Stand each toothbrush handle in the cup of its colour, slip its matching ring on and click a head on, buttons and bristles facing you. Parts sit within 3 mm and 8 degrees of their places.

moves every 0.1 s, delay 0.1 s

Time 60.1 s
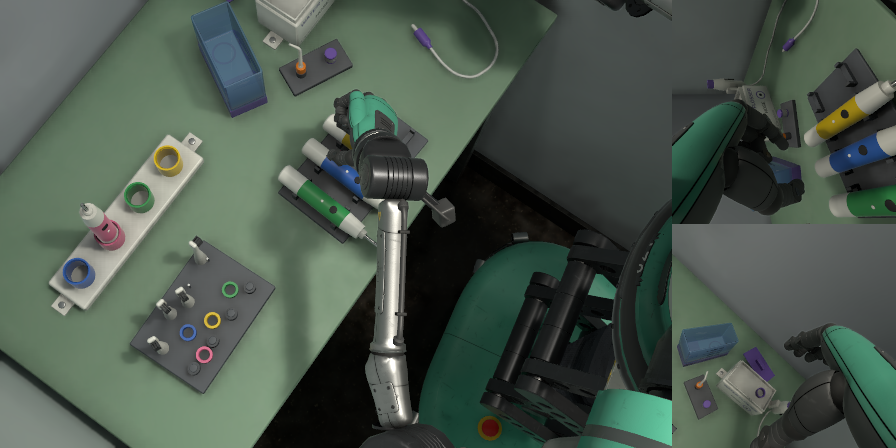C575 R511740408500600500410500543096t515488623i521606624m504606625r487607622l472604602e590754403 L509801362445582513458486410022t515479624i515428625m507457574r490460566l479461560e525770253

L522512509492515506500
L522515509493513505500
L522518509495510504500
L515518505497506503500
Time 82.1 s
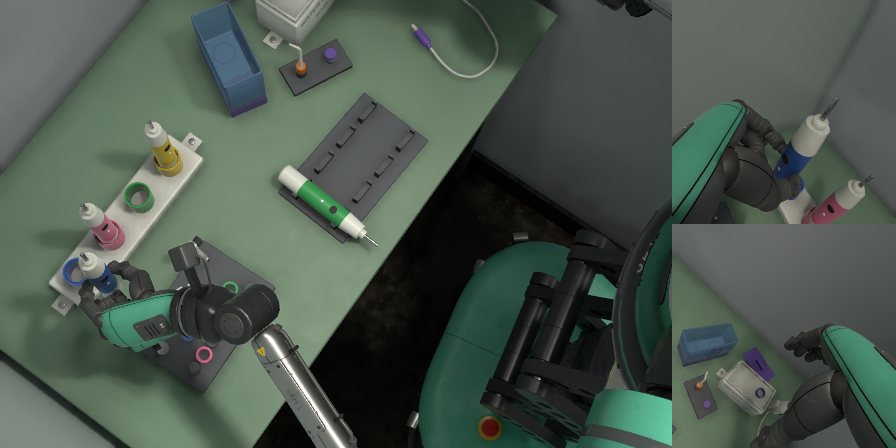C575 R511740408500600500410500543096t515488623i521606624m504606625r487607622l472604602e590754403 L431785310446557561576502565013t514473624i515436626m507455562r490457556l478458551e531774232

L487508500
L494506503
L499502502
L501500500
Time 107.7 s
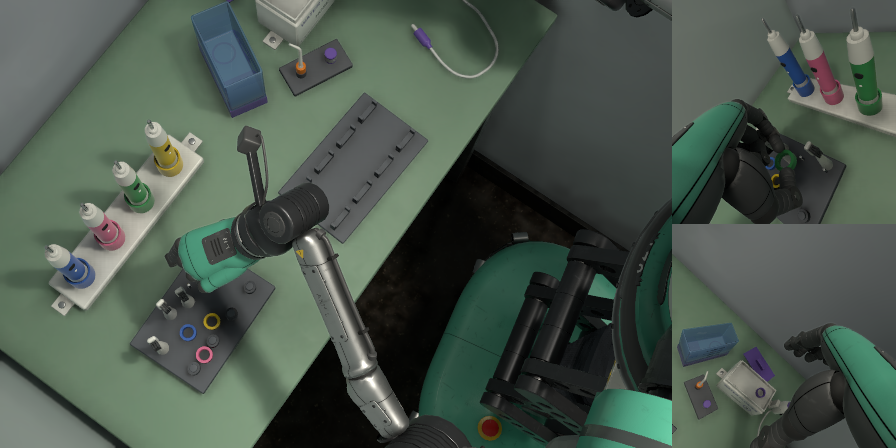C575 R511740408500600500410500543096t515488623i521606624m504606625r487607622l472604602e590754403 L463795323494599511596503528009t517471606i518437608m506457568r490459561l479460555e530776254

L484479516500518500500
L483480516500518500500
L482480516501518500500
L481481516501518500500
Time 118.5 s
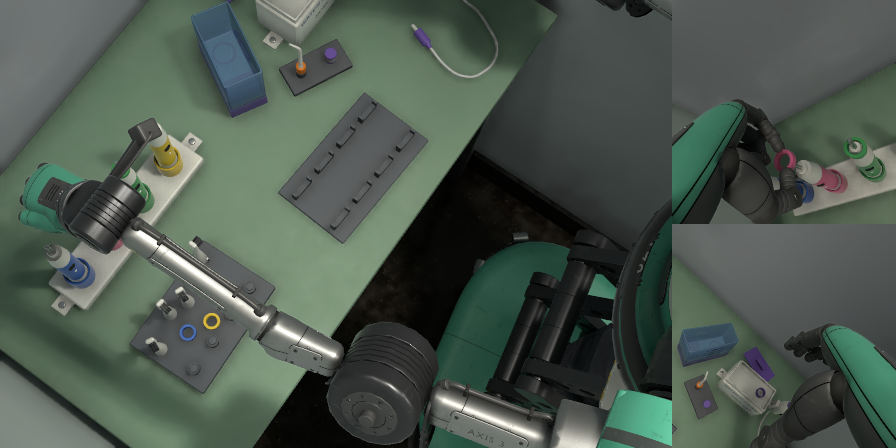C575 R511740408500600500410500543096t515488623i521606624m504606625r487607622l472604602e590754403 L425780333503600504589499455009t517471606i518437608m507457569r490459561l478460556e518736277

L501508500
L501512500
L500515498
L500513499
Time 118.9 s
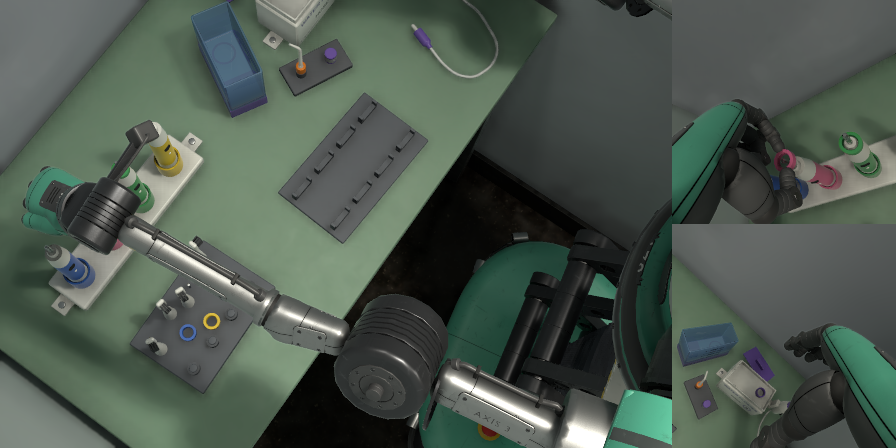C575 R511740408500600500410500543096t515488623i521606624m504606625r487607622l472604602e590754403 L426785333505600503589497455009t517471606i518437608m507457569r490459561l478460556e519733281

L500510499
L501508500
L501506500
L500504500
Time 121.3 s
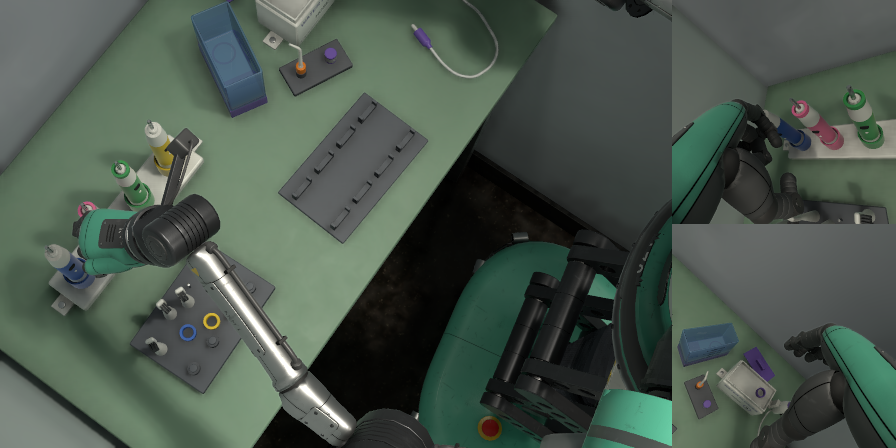C575 R511740408500600500410500543096t515488623i521606624m504606625r487607622l472604602e590754403 L441784321502600504600499491017t516476607i517430608m506457574r490459566l479461559e518757254

L519511486500482500500
L519513485499482500500
L518513486499482501500
L517514487499482501500
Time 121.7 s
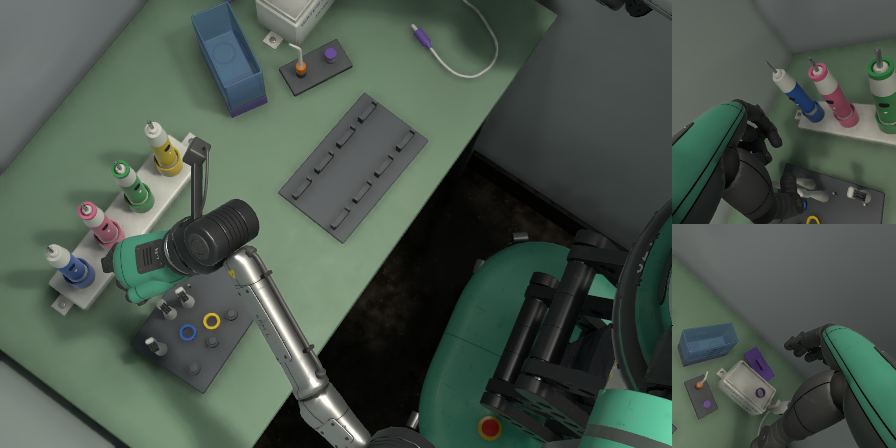C575 R511740408500600500410500543096t515488623i521606624m504606625r487607622l472604602e590754403 L450790314500600503598499518017t516476607i517430608m506457574r490460566l479461559e521763250

L517515487499482500500e505509496
L517516487500482500500e505508497
L516516486500482500500
L516516487499482500500
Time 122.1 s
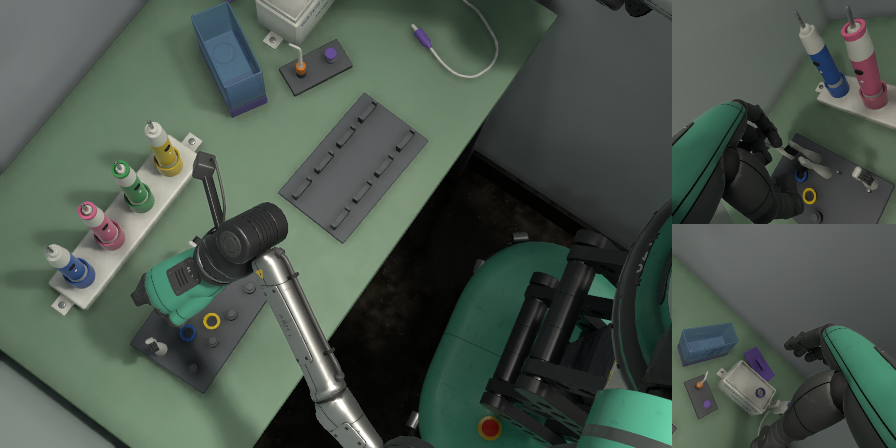C575 R511740408500600500410500543096t515488623i521606624m504606625r487607622l472604602e590754403 L457797309498600503590501544017t516476607i517430608m506457574r490460566l479461559e524768248

L516517487499482501500
L515518488499482501500
L513519489499482500500
L508522493499482500500
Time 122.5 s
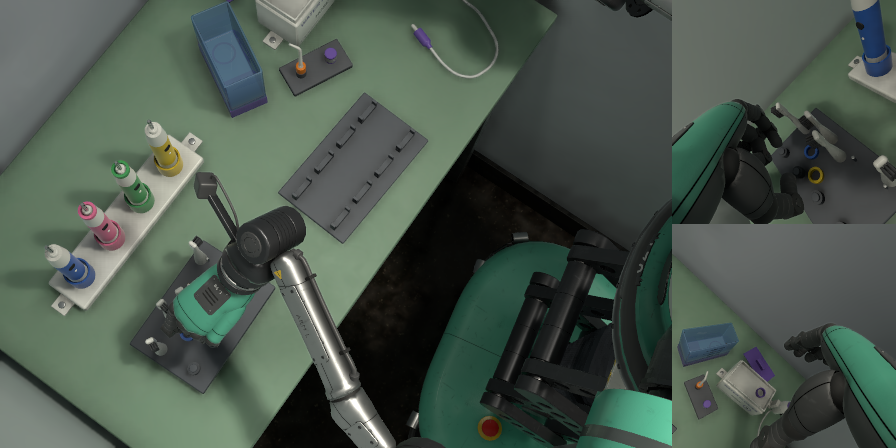C575 R511740408500600500410500543096t515488623i521606624m504606625r487607622l472604602e590754403 L463804303496600501574502567017t516476607i517430608m506457574r490460566l479461559e527773248

L502525497499483501500
L496526502500486501500
L494525504500490500500
L496520503
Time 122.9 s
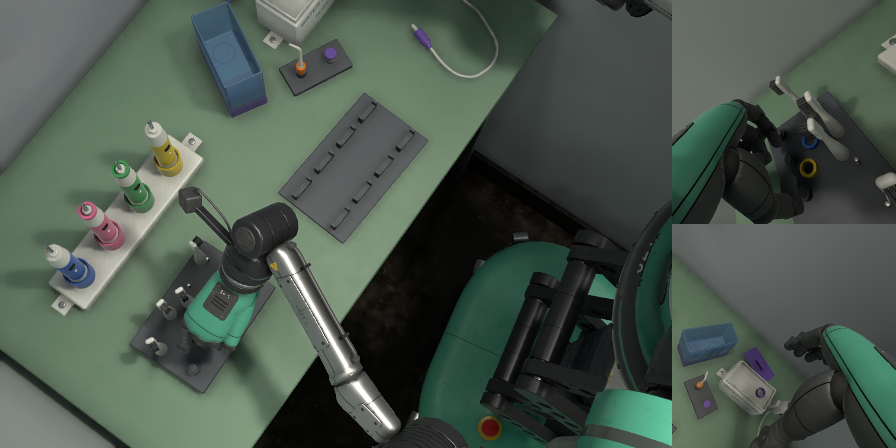C575 R511740408500600500410500543096t515488623i521606624m504606625r487607622l472604602e590754403 L463815302495600500557503582017t516476607i517430608m506457574r490460566l479461559e530776254

L499514501500499500500
L500507499
L500502499
hold
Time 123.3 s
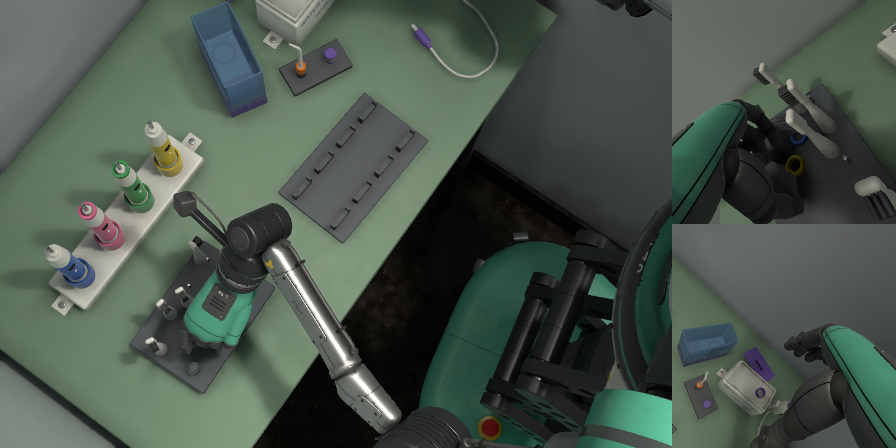C575 R511740408500600500410500543096t515488623i521606624m504606625r487607622l472604602e590754403 L463821303495600500555503584017t516476607i517430608m506457574r490460566l479461559e531777257

hold
L500503500
L500508500
L501511500
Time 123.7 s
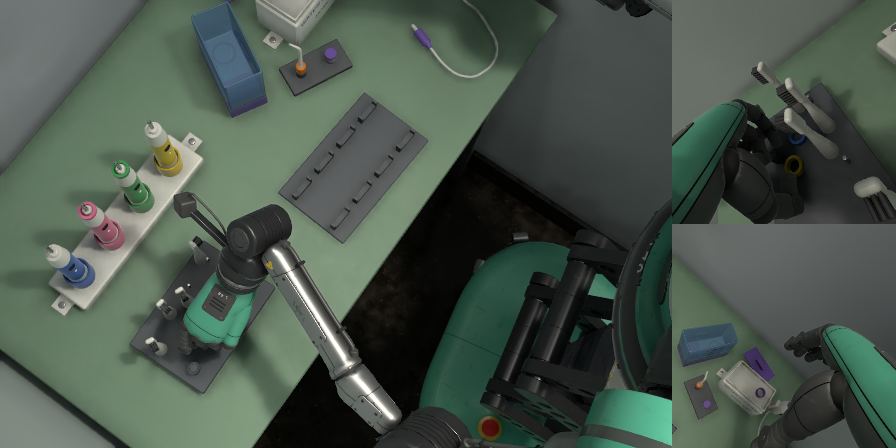C575 R511740408500600500410500543096t515488623i521606624m504606625r487607622l472604602e590754403 L463822303495600500555503584017t516476607i517430608m506457574r490460566l479461559e531777257

L501511499
L500510500
L500508500
hold
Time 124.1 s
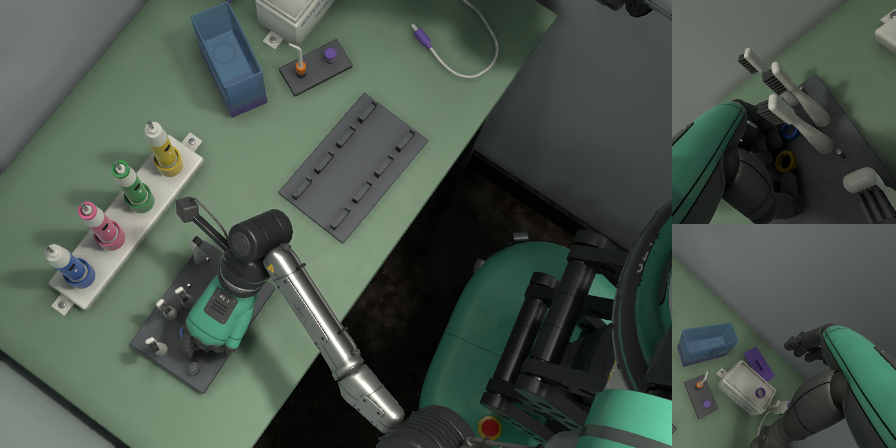C575 R511740408500600500410500543096t515488623i521606624m504606625r487607622l472604602e590754403 L463827303495600500555503584017t516476607i517430608m506457574r490460566l479461559e532778257

Lt501500500
hold
L500501500
Lt501498500i501503500
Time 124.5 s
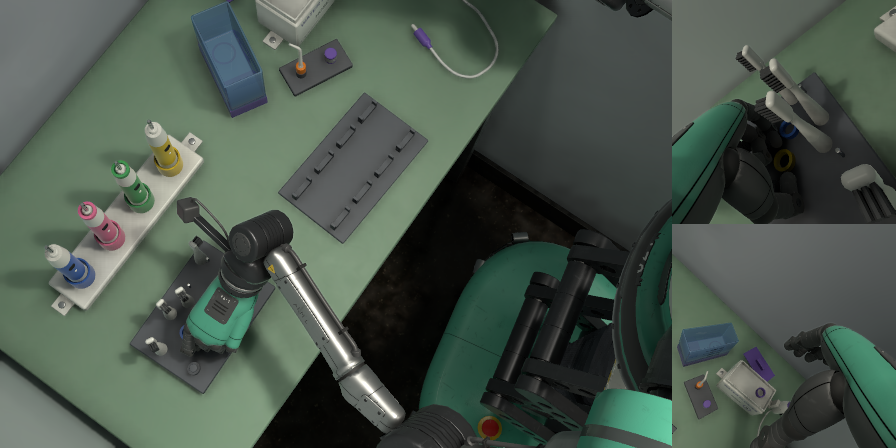C575 R511740408500600500410500543096t515488623i521606624m504606625r487607622l472604602e590754403 L463827303495600500555503584017t517476606i517430608m506457574r490460566l479461559e532778257

Lt501495500i501505500
hold
Li500505500
Li500505500
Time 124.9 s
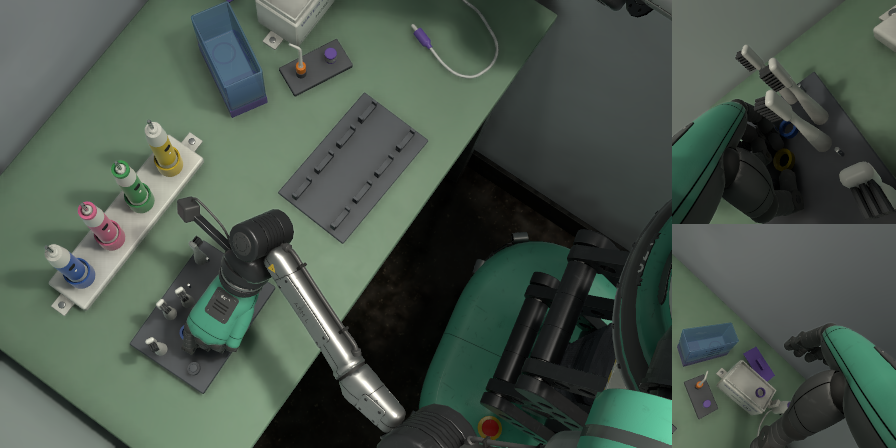C575 R511740408500600500410500543096t515488623i521606624m504606625r487607622l472604602e590754403 L463827303495600500555503583012t517473606i518435608m506457574r490460566l479461559e532778257

Li500505500
Lt500501500i500501499
Lt500500499i501501498m500500498r500500498l500500498
L500500500t500498499i501503499m500500497r500500497
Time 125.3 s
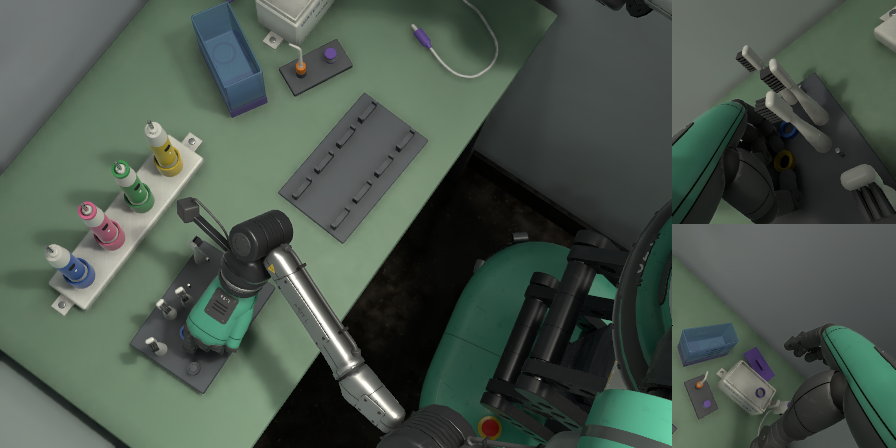C575 R511740408500600500410500543096t515488623i521606624m504606625r487607622l472604602e590754403 L463827303495600500555503584011t517473606i518437608m507457574r490460566l479461559e532778257

L500493500m500500497l500500497e496497497
L501484500i500503500m500500497r500500497e495496495
L508475502500503501500r500499498l500499498e498498492
L516470506500507500500m500499498e500500490
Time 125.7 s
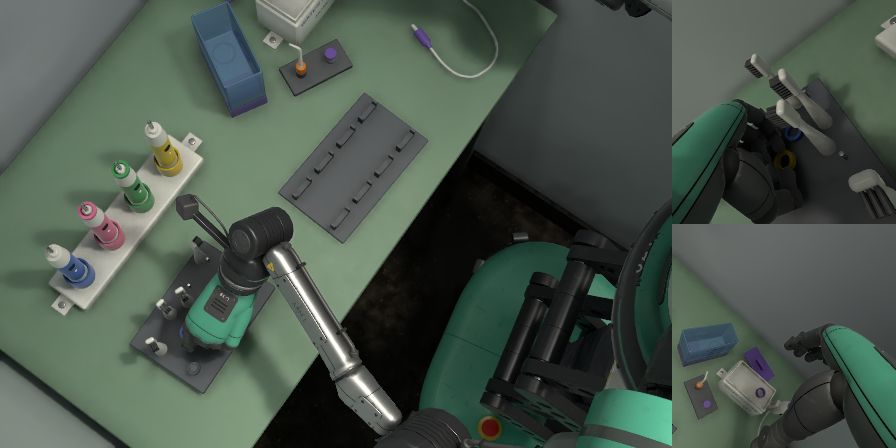C575 R510740408500600500410500543096t515488623i521606624m504606625r487607622l472604602e590754403 L463822303495600500555503583009t518471606i518438608m507457570r490460562l479461556e531777256

L516469513500512500500r500499499e498498492
L511471519500516500500e495495496
L503473523500519500500
L498475525500520499500
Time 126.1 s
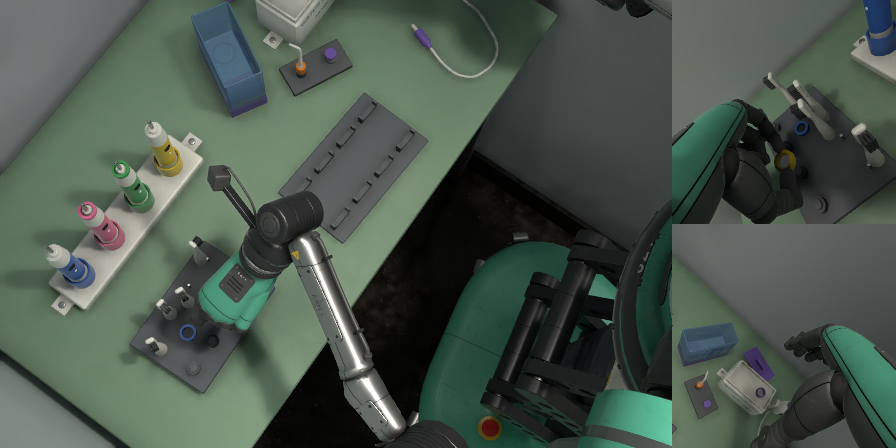C575 R511740408500600500410500543096t515488623i521606624m504606625r487607622l472604602e590754403 L469810309495600501571503571010t518471606i518438608m507456569r490459561l478460555e530776253

L496476526500519499500
L495477525500519500500
L494478525500520500500
L492478526501520500500
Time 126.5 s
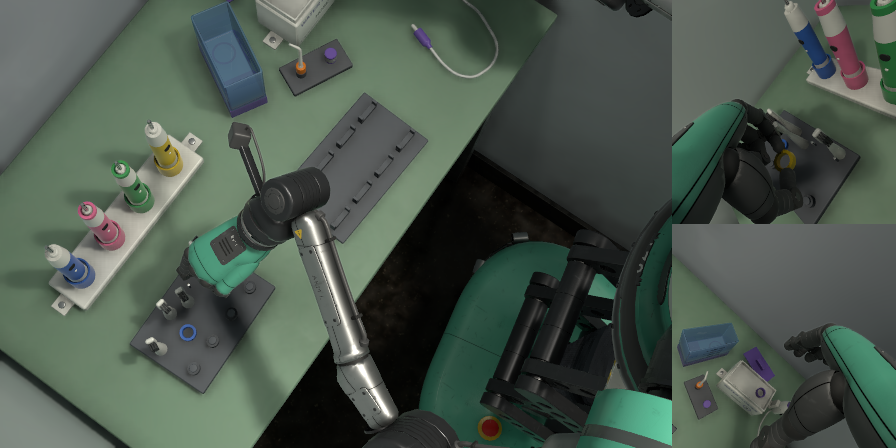C575 R511740408500600500410500543096t515488623i521606624m504606625r487607622l472604602e590754403 L467799320496600502588503547010t518471606i518438608m507456569r490459561l478460555e527772256

L491479526501519500500
L491479526500519500500
L490480526500519501500
L489480526501519501500
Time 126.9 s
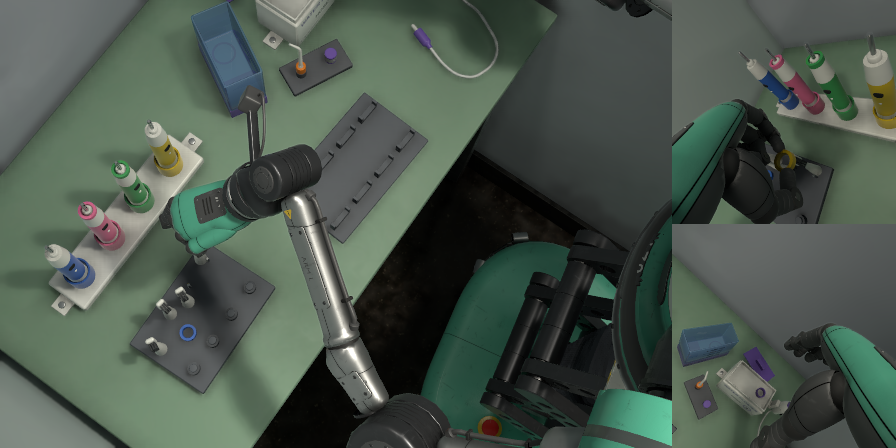C575 R511740408500600500410500543096t515488623i521606624m504606625r487607622l472604602e590754403 L463790332497600503598502519010t518471606i518438608m507456569r490459561l478460555e524766260

L488481526501519500500
L487482526501519500500
L485483526501519500500
L484484527501520500500
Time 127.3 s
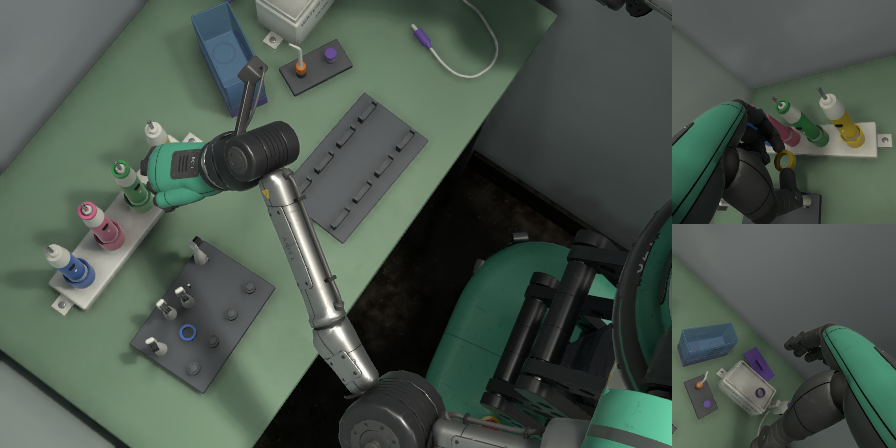C575 R511740408500600500410500543096t515488623i521606624m504606625r487607622l472604602e590754403 L457783343498600504600502491010t518471606i518438608m507456569r490459561l478460555e521760265

L482486526500519501500
L480488526501518501500
L480491526501514500500
L482495524501510500500
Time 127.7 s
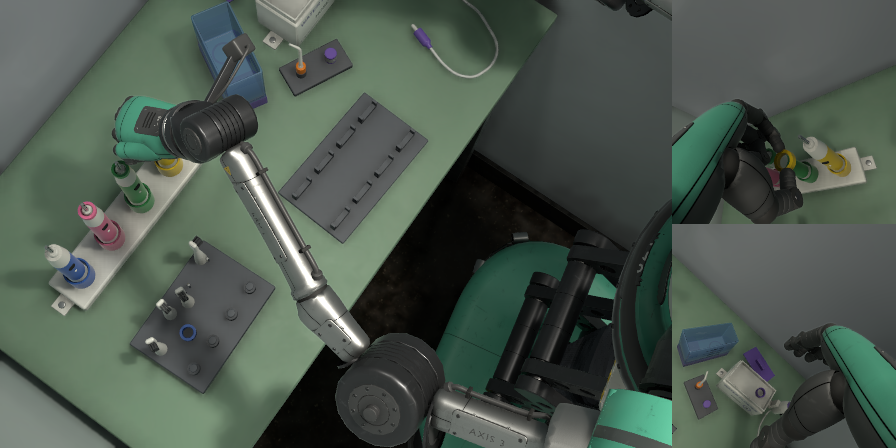C575 R511740408500600500410500543096t515488623i521606624m504606625r487607622l472604602e590754403 L449777355499600505593503464010t518471606i518438608m507456569r490459561l478460555e520751274

L488503516
L495509506
L498508500500500501500
hold
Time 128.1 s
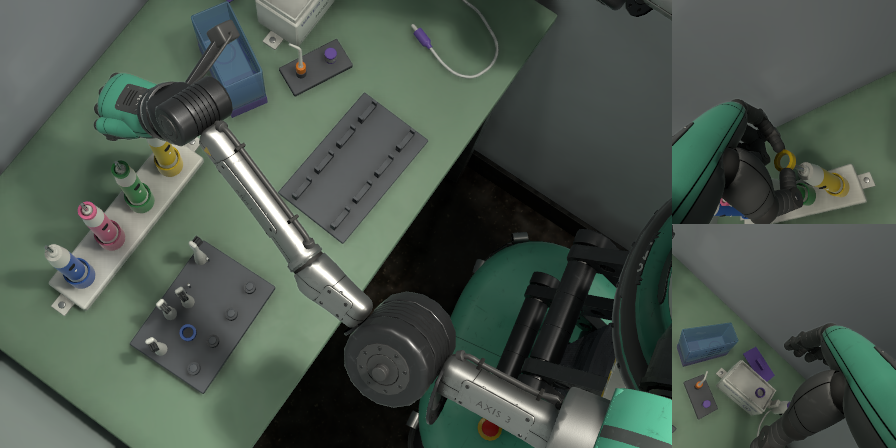C575 R511740408500600500410500543096t515488623i521606624m504606625r487607622l472604602e590754403 L445779361499600505591503458010t518471606i518438608m507456569r490459561l478460555e522743284

L500500500
hold
hold
L500502500500500499500
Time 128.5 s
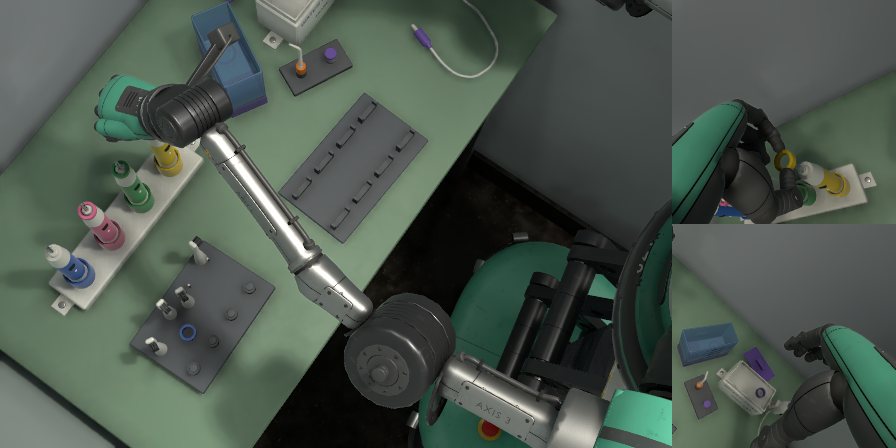C575 R511740408500600500410500543096t515488623i521606624m504606625r487607622l472604602e590754403 L445779361499600505591503458010t518471606i518438608m507456569r490459561l478460555e522743284

L500504500500500498500
L500504500500500497500
L501505500499500497500
L500509500
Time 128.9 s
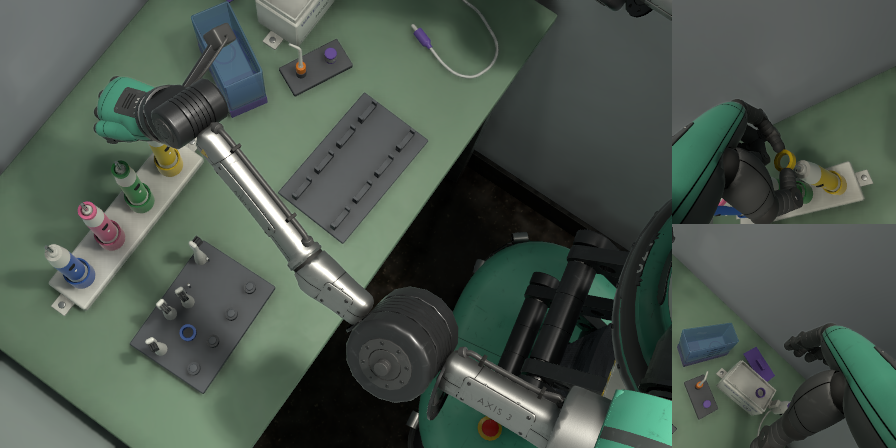C575 R511740408500600500410500543096t515488623i521606624m504606625r487607622l472604602e590754403 L445780361502600505591500458010t518471606i518438608m507456569r490459561l478460555e523742285

L500512500
L500514500
L500513500
L501511500
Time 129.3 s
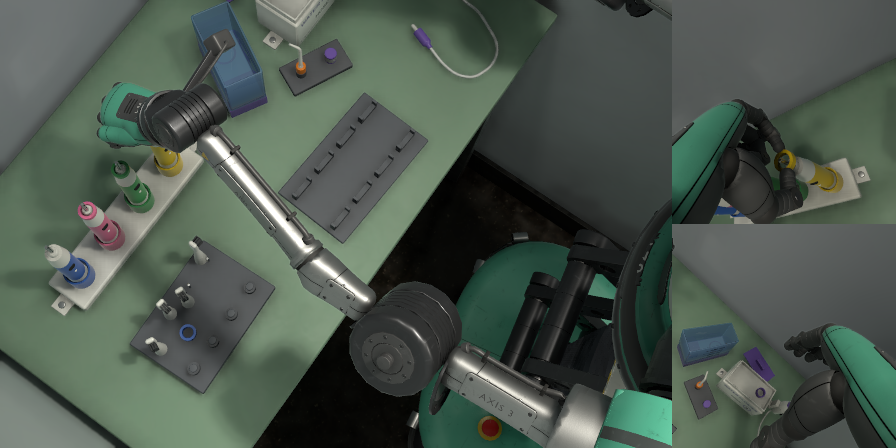C575 R511740408500600500410500543096t515488623i521606624m504606625r487607622l472604602e590754403 L445786361503600504591499458010t518471606i518438608m507456569r490459561l478460555e524742287

L501508500
L500506500
L500505499e499499498
Le498498498
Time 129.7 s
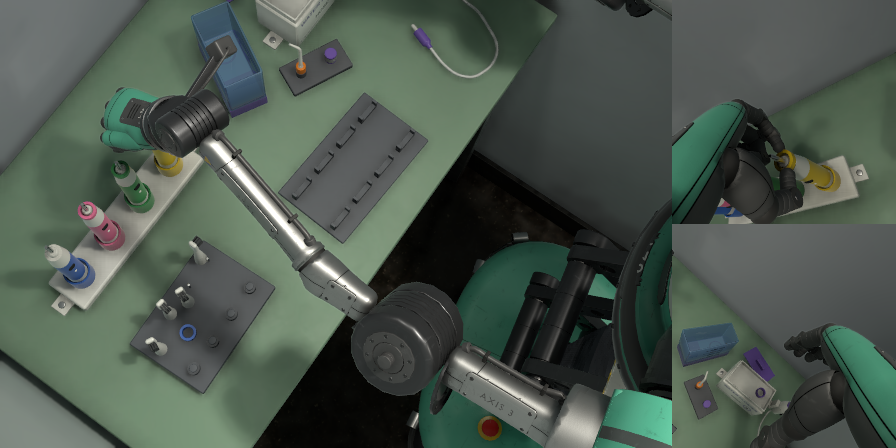C575 R511740408500600500410500543096t515488623i521606624m504606625r487607622l472604602e590754403 L445790361503600504591499458010t518471606i518438608m507456569r490459561l478460555e524744287

hold
hold
L500499501
Li500501500
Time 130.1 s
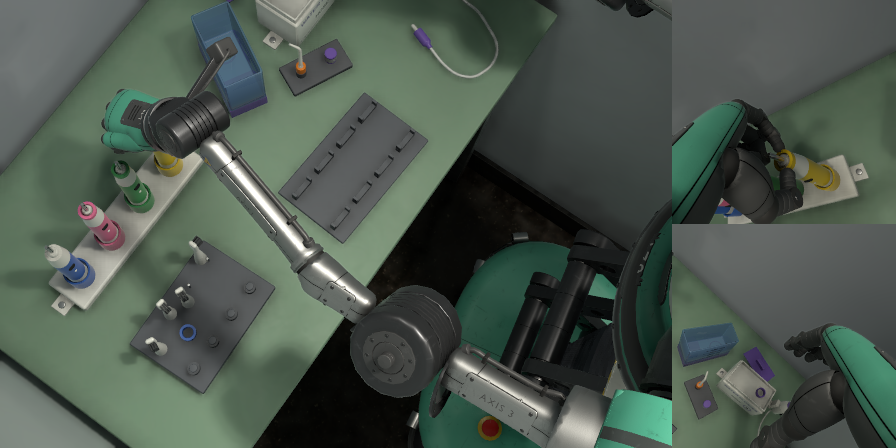C575 R511740408500600500410500543096t515488623i521606624m504606625r487607622l472604602e590754403 L445790361503600504591499458010t518471606i518438608m507456569r490459561l478460555e524743286

L500499500t500501500i500499500
L500498499t500502500
L500492499t500503501i500498500
L500484499t500503500i500498499
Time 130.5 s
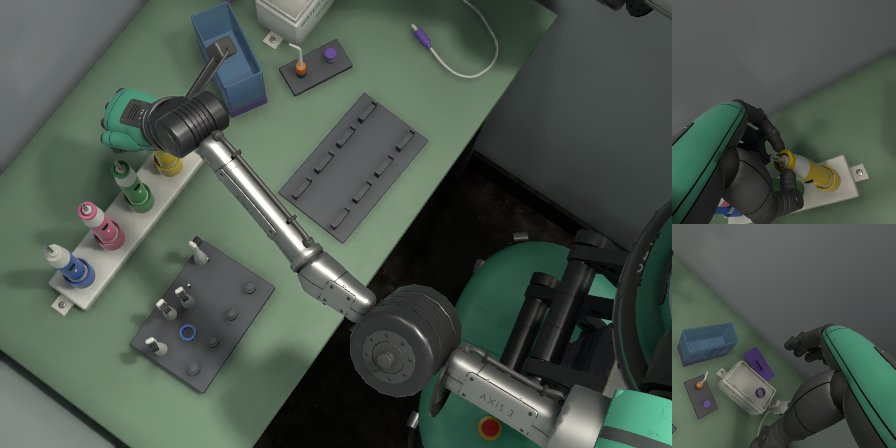C575 R511740408500600500410500543096t515488623i521606624m504606625r487607622l472604602e590754403 L445789361503600504591499458012t518473606i518436608m507456569r490459561l478460555e524743286

L500476493501499500500i500498500
L500474483502498499500t500499500i500497500m500500503r500500502l500500502
L500484466504496499500m500501504l500501503
L500496451507495499500m500501504
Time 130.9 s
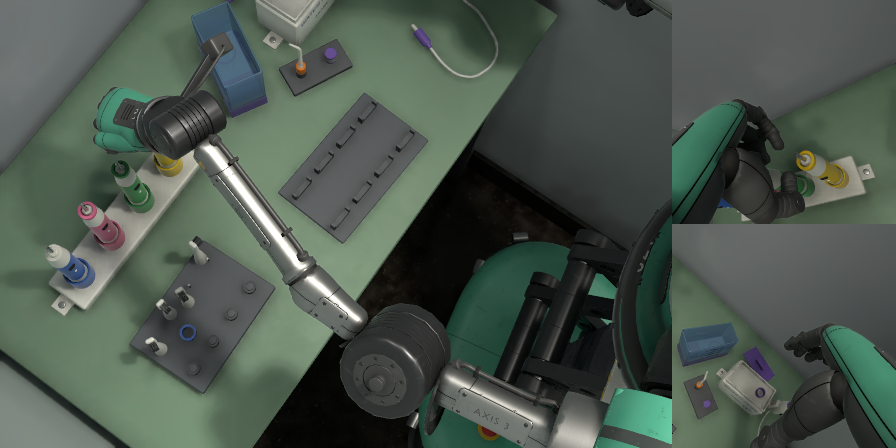C575 R511740408500600500410500543096t515488623i521606624m504606625r487607622l472604602e590754403 L445779356503600507591500459015t518474607i518433608m507456570r490459562l478460556e521744281

L499503442509493498500m500500503r500500502l501501502
L499502441510492497500e499526438
L500501442510492497500r500500502
L500502442511491497500l500500501
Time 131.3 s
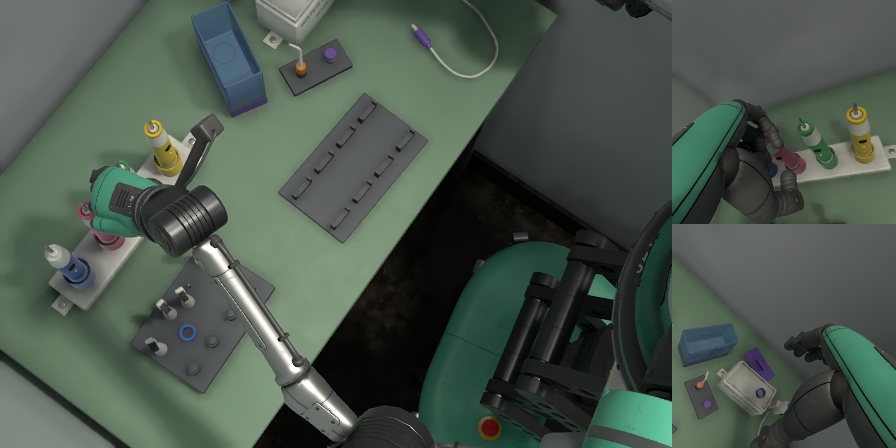C575 R510740407500600500410500543096t515488623i521606624m504606625r487607622l472604602e590754403 L445779329503598522596503471014t518473607i518432608m507456574r490459564l479461559e519759249

L500504442511491497500r500501501
L500508442510492497500r500501501
L500515445510492497500
L500523449511492497500
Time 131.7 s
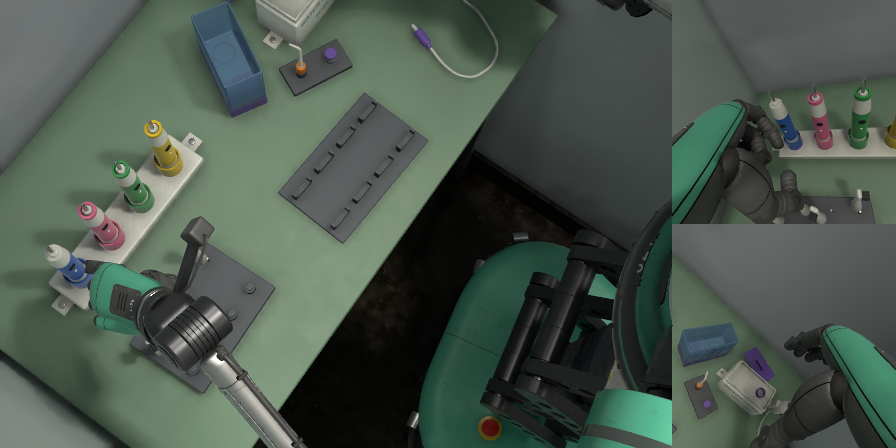C575 R511740408500600500410500543096t515488623i521606624m504606625r487607622l472604602e590754403 L445782308503593536598504482014t518473607i518432608m507456574r490460566l479461560e524764232

L500533456511491498500e526509460
L500540463510491498500
L500544471509492498500
L500544478508493498500
